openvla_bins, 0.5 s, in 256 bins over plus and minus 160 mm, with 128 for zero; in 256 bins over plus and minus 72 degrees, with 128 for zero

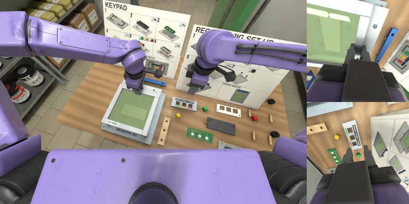R 165 -59 513, 0 43 90, 29 -86 41, 34. L -67 -56 564, 0 43 90, 29 -86 41, 20. Base. Head 0 64. Camera 1448, 0 -44 -90

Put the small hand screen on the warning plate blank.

128 128 128 128 128 128 92 129 128 128 128 128 128 0 128 128 128 128 128
